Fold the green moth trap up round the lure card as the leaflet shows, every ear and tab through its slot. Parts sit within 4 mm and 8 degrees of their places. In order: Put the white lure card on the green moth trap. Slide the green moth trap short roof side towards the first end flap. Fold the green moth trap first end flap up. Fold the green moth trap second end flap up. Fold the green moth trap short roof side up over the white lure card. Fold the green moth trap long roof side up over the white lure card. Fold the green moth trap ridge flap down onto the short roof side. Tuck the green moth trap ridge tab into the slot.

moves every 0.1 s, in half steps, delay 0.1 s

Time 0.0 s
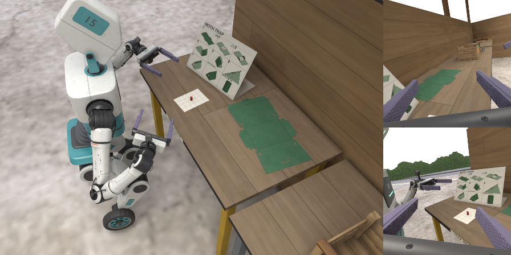C549 R459757490512507599594531486128e399807424 L470762580579507439438505421128e367812636

hold
R500494500 L500494500
R500480500e500482500 L500480500e502482500
R500466500e500464500 L500464500e500464500
R500456500e500456500 L500456500e500456500
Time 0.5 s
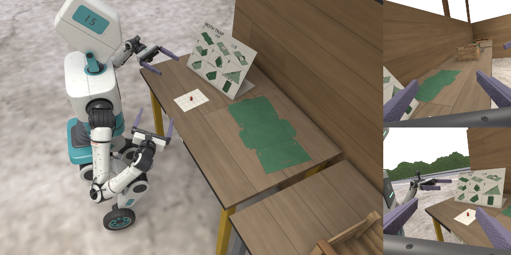C549 R459753490512507599594531486128e400803424 L470757580579507439438504421128e368808636

R500458500e500458500 L500458500e500458500
R500464500e495462503 L500466500e494462497
R500480500e495476503 L500480500e493476497
hold
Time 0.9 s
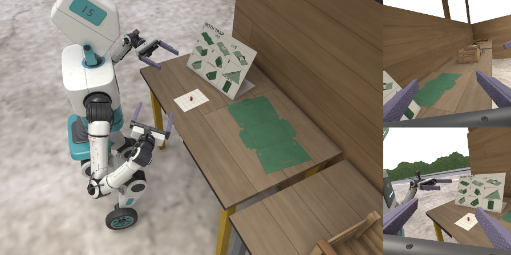C549 R459745491512507599594531486128e399795424 L470750580579507439438505421128e367800636

hold
hold
hold
hold
B500500498
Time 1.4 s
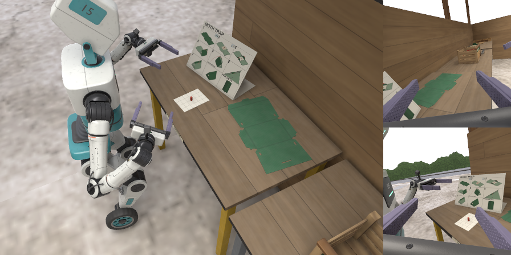C549 R460746490512507599594531486128e399795424 L470750580579507439438504421128e367800636

B500500492
B500500483
B500500475
L500500498 B500500467
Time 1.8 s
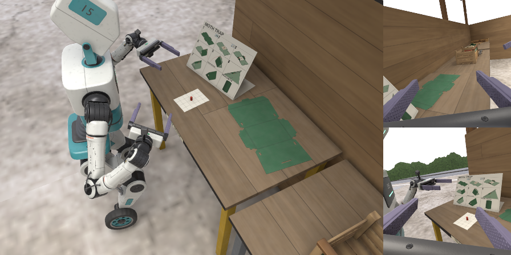C549 R458746487517507598593531482128e394795423 L472750576576507435435505424128e372800636

R500500498 B500500460
B500500453
B500500446
R498500500 B500500440
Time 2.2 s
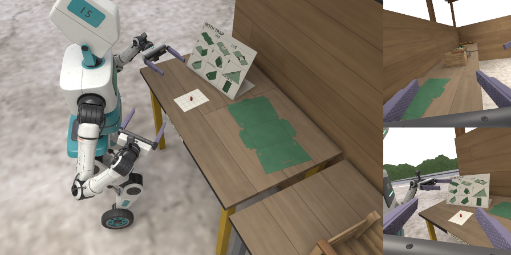C549 R451746475531507595590531469128e379795421 L478750561566507425425504434128e387800635

B500500435
L500500498 B500500430
B500500426
B500500423
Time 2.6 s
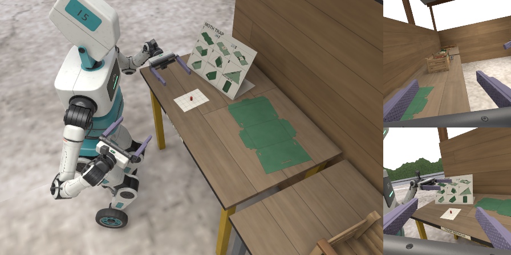C549 R437746460550507586581531450128e356795423 L482750538548507413412504452128e410800630

B500500421
B500500419
B500500418
B500500419
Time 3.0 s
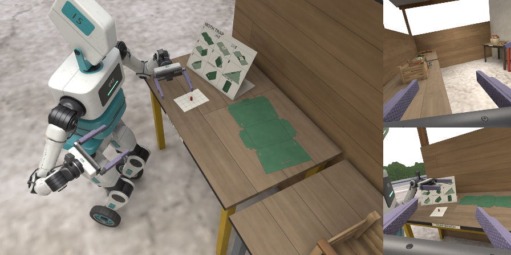C549 R418746446570507571566531432128e330795431 L481750511525507404403504475128e433800618

B500500420
R500500500 B500500422
B500500424
B500500428
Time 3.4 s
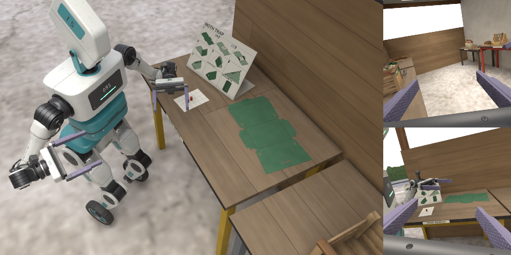C549 R397746438585507552548531418128e308795444 L473750486501507400400504499128e453800601

B500500432
B500500437
B500500443
B500500449
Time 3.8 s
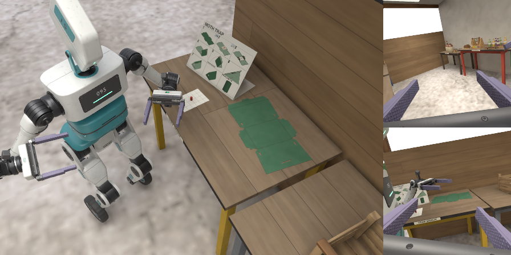C549 R378746435594507535531531410128e292795459 L463750467482507402402504518128e465800584

R502500500 L502500502 B500500456
B500500463
B500500471
B500500479
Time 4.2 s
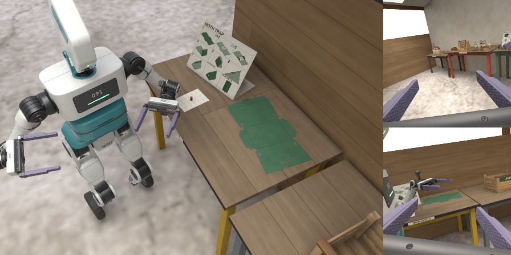C549 R367746435597507523520531407128e284795469 L455750457471507405405505530128e471800573

B500500487
R502500500 L502500502 B501500494
B505500498
B513500499
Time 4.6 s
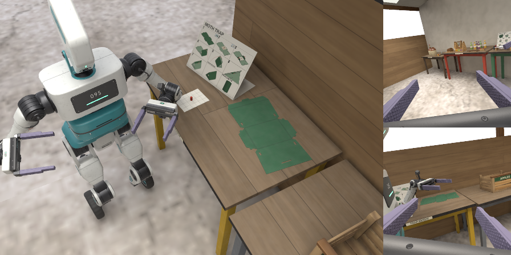C549 R366745435598507521518531407128e283795470 L454750455468507405405505532128e473800571

B522500498
B532500496
B540500495
B548500494
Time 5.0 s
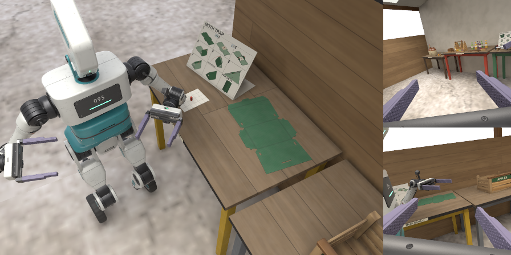C549 R372745425598507520517531407128e290795461 L461750444467507406406505533128e481800559

B554500494
B559499493
L500500498 B563499493
B566499492
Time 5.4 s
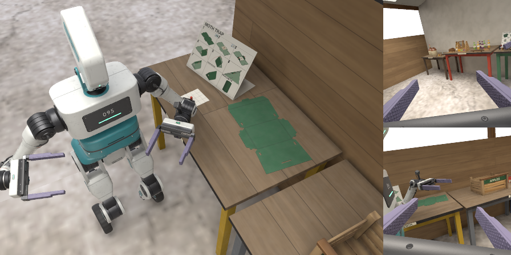C549 R385746404598507518515531406128e304795441 L474750421465507406406505535128e496800536

B568500492
B568500492
B566500492
B564499492
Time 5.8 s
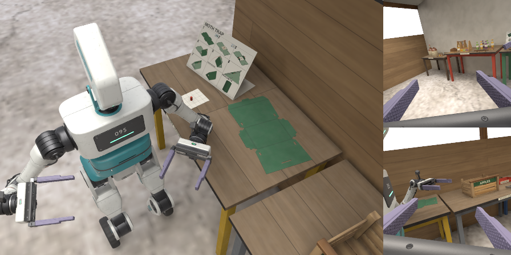C549 R400746379599507515513531406128e319795419 L489750394463507407407504537128e514800508

B560499493
B555500494
B549500494
B543500495
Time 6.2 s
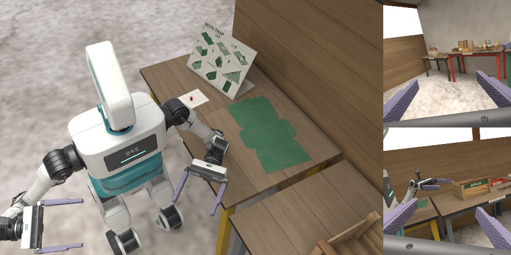C549 R411746358599507514511531406128e331795400 L500750371461507408408504539128e528800485

B535500496
B526500497
B516500498
B507500499
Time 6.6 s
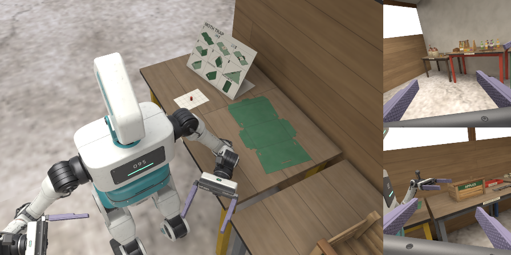C549 R416746348599507513510532406128e337795390 L506750360460507409409504540128e534800474

B501500502
B499500507
B500500514
B501500521
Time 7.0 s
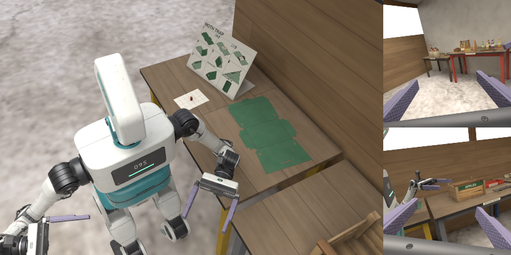C549 R418746348599507515512531406128e338795388 L507750362462507408408505538128e534800476

B501500527
B500500533
B500500538
R502500500 B501500544
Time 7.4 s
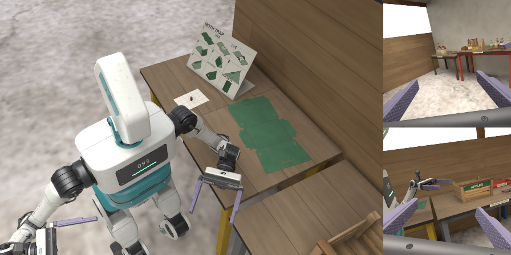C549 R427746347597507524521531407128e344795379 L515750369471507404404505529128e530800485

L502500500 B501500549
B500500554
B500500559
L500500502 B500500564
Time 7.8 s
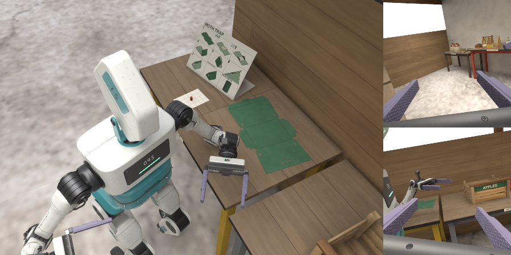C549 R443746347591507540536531412128e356795365 L526750384487507401401505513128e521800501

B501500568
B501500571
B500500574
B500500577
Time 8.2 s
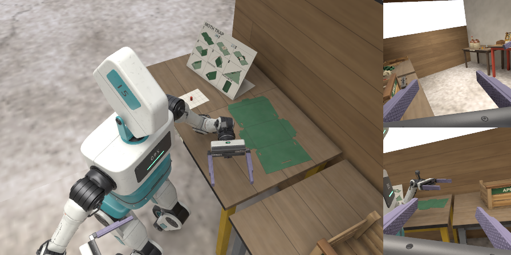C549 R464746351581507559554532422128e374795350 L536750405509507401400504491128e506800518

B501500579
R502500500500500500500 B501500581
B500500582
B500500583
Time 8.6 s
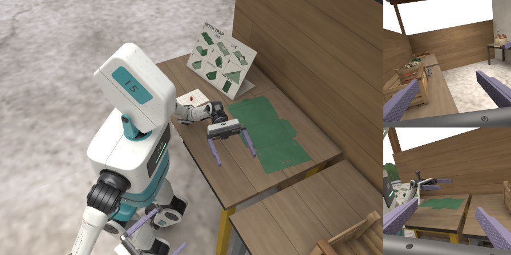C549 R485746361563507577572532438128e398795338 L542750432533507406406504467128e485800534

B501500584
B501500584
B500500583
B500500582
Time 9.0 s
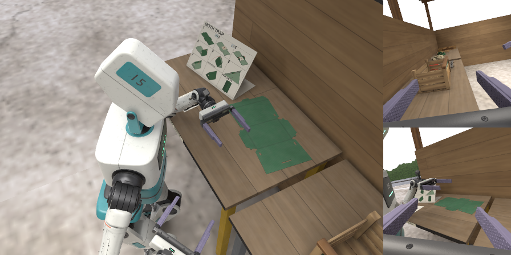C549 R504746377541507591585531459128e426795332 L540750460556507418417504444128e459800544

B501500580
B501500578
B500500576
B500500574
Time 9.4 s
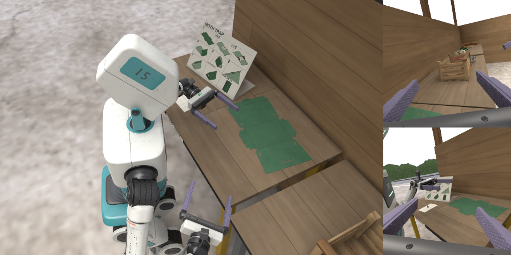C549 R517746396518507598593531480128e453795333 L533750485575507434433504426128e434800547

B500500570
B501500566
R500500498 B501500562
B500500557
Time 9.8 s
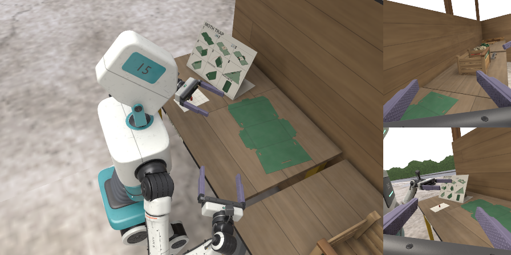C549 R525746414498507600595531500128e474795340 L522750504587507450450504413128e412800545

B500500552
B500500547
B501500542
B500500537
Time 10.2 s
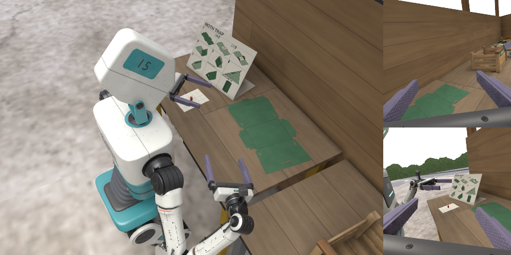C549 R528746428483507598594531514128e489795347 L511750516593507464463504407128e397800540

L502500498 B500500531
R498500498 B500500524
B500500518
R500500498 B500500512
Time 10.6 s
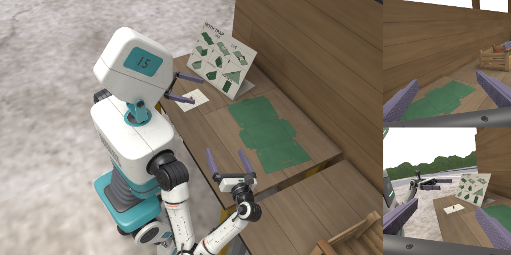C549 R528746435476507597593531521128e496795351 L505750522596507471471504404128e389800537

B500500506
hold
hold
hold
R535522519489512502500 L499518518505504507500
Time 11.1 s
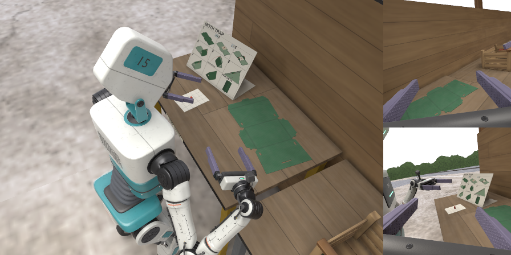C549 R528746436475507596592531522128e497795352 L505750523596507472472504404128e388800537

R572542538481522505500 L497536536507508516496
R585548546479526504500 L498542544509508518500
R585550545477526504500 L496540542509508518493
R586550543477528504500 L496540542509510518500
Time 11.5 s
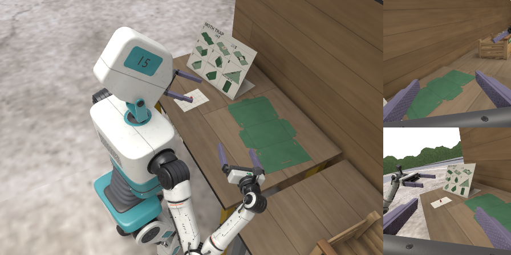C549 R545756445491522597593536501128e503790348 L504758531592521467465507406121e386794543

R586550543477528504497 L496542544509510518497
R586550543477528504500 L496542544509508518500
R586550541477528504496 L496542542509508518500
R586548541477528504500 L496542542509508518500
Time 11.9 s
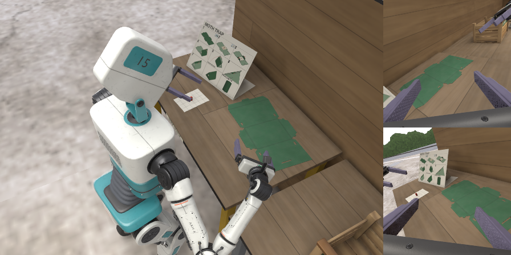C549 R564767454509538592589538476124e514780345 L503768541586535463458508410118e387789550

R584548540479528502500 L496540542509508518496
R577542537481526503500 L495536540509508518500
R567538533481522503500 L495534536509506516500
R562536530483520503500 L496530532508506514500
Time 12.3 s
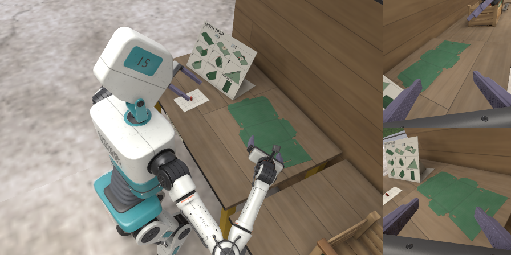C549 R580776462523552582582535455124e528763345 L502776550578548460451508413114e390783555

R559532523486520501500e548456525 L496528530506506511500
R556528519486518501500e538516546 L497526528506504511500
R555530523485518503497e537548564 L497526528506504511495
R565538531483522503500e541554583 L496532534508506514500
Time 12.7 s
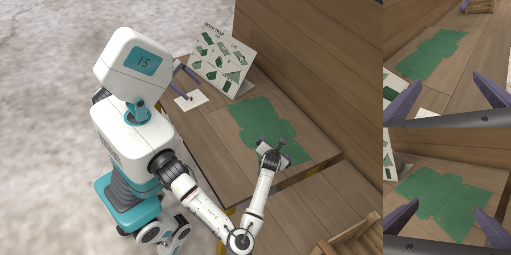C549 R592783467532562572574530440124e538763354 L501782556572556459447507416114e393781558

R577546537479524502500 L494538542509508516493
R580548538477526504500 L496540544509508518500
R581546536477528504500 L496538544509508518497
R581546536477528502500 L494540544509508518500
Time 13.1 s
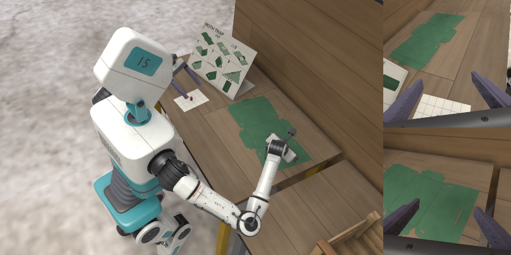C549 R610794475542574553560521423121e547771377 L500790565561568459441505420104e399777562

R579546535479526502497 L493540546509508518500
R579546535479526504500 L493540546511508518500
R577546533479526504500 L494538544511508518495
R569542531479524502500 L493534539509508516500
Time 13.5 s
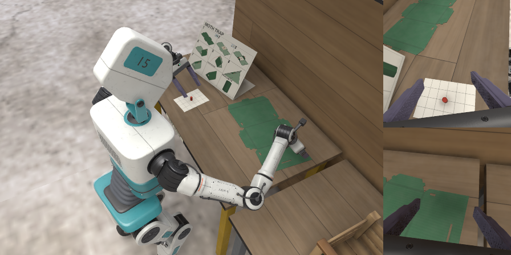C549 R627804482547582531544509410118e552768403 L499799575548578460435502424099e407772564

R560538528482522501500 L493530535508506514500
R545528519487516502500 L497522528506504511500
R523514508494508501500 L497510514
L500502502
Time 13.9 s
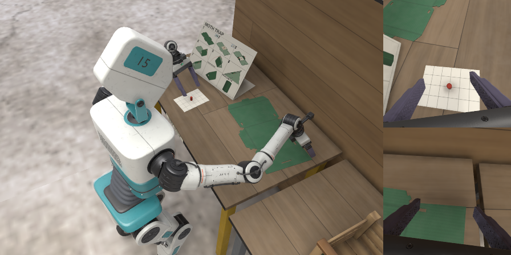C549 R637809487549586517533500406118e552761421 L498804581541583462432500427099e412770565

hold
hold
hold
L500526500
